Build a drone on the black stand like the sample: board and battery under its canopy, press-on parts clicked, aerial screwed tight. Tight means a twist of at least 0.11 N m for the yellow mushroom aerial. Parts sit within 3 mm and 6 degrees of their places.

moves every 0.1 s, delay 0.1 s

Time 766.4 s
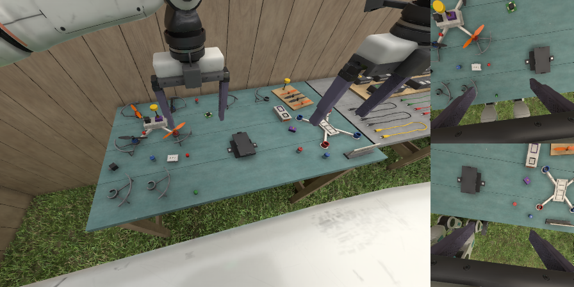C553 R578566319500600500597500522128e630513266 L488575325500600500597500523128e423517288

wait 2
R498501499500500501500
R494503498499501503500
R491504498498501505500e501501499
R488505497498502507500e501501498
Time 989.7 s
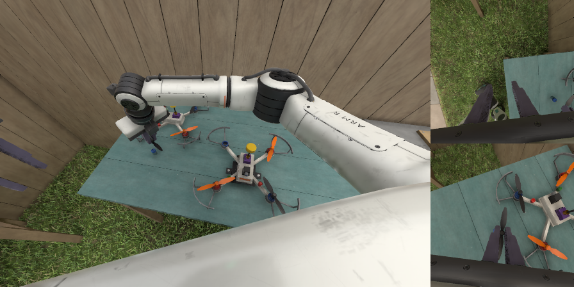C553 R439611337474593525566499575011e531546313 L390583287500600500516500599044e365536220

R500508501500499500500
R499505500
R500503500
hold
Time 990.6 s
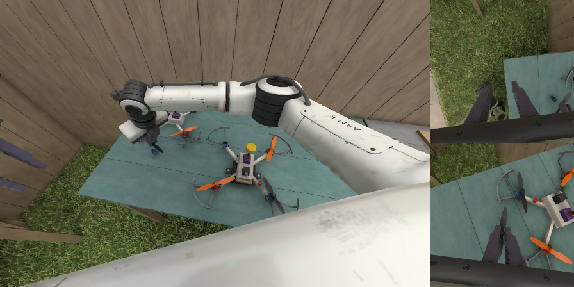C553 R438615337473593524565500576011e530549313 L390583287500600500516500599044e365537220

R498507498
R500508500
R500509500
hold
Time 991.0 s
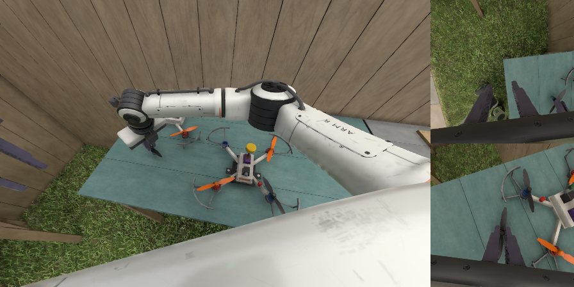C553 R436619335473593524565499576011e529551311 L390583287500600500516500599044e365537220

hold
R500502499
hold
hold
R500504500
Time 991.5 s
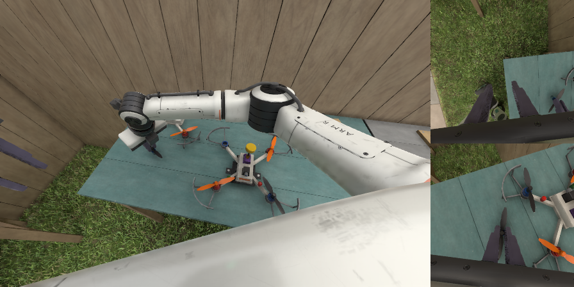C553 R436620335473593524565499576011e529551311 L390583287500600500516500599044e365537220

R500506500
R500508500
R501510499
R501512499
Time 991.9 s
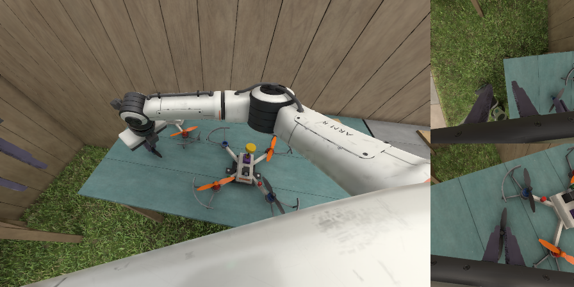C553 R436620335473593525565499576011e528552311 L390583288500600500516500599044e365537220

R501514499
hold
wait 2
R501500499
R503486499
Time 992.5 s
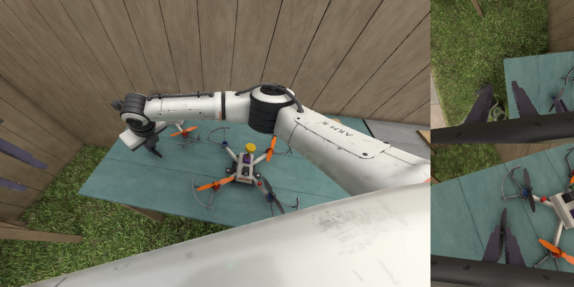C553 R435621335472593525565499576011e529552312 L390583288500600500516500599044e365537220

R513467501499501500500e513480510
R528457501500502500500e526477514
R545465502500505500500e543482516
R557477504500508500500
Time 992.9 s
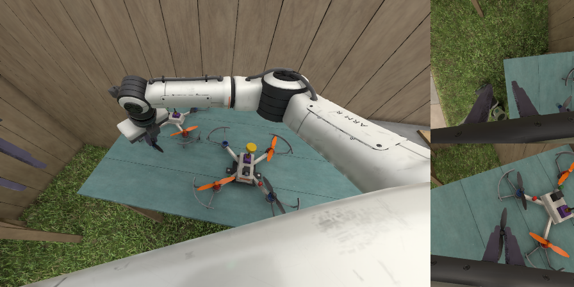C553 R442609335473593525566499575011e535546315 L390583287500600500516500599044e365537220

R563485504500508500500
R564487503499507500500
R565489503499506499500
R565489503500506499500e559493495
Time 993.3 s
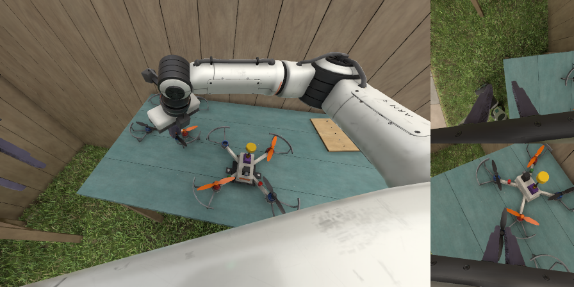C553 R468600336475593528574500567011e560542319 L390583287500600500516500599044e365537220

R565490503500507499500e560493490
R564493503500507500500e557493485
R558504502500507500500e551499482
R548513502500506499500e541505482
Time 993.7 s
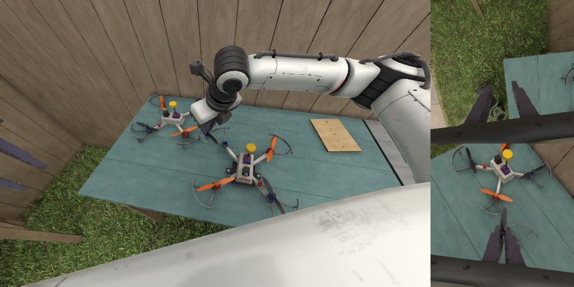C553 R496597337477593530580500560011e586540315 L390583287500600500516500599044e365537220

R528516501
R511514501
R503511500500501500500
R502507500500501500500
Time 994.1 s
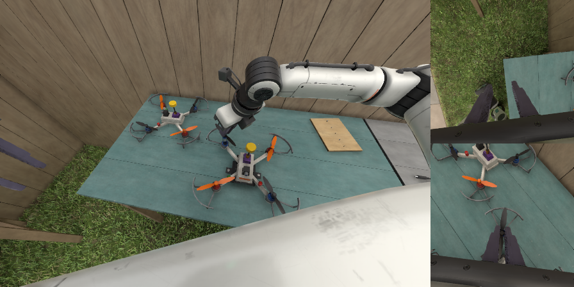C553 R509602338480593531583499556011e597542310 L390583287500600500516500599044e365537220

R501504500
R500503500
hold
hold
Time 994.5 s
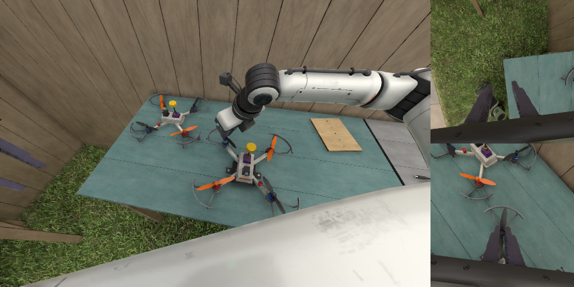C553 R509604338480593532584499555011e598543309 L390583287500600500516500599044e365537220

hold
R501500500
hold
R501502500
R500504500
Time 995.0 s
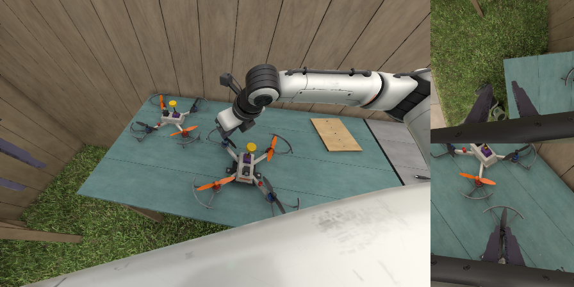C553 R510604338480593532584499555011e598543309 L390583287500600500516500599044e365537220

R500504500
R500504500
R500505499
R500504500
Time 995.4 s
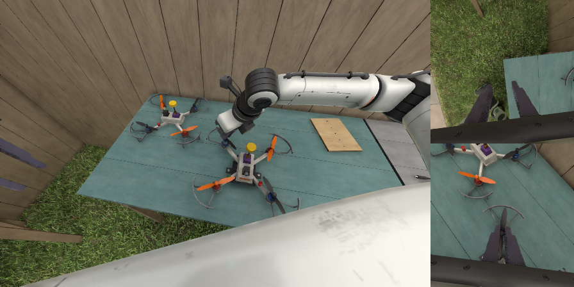C553 R510606338480593532584499555011e598544309 L390583287500600500516500599044e365537220

R500503500
hold
hold
hold
R500502500
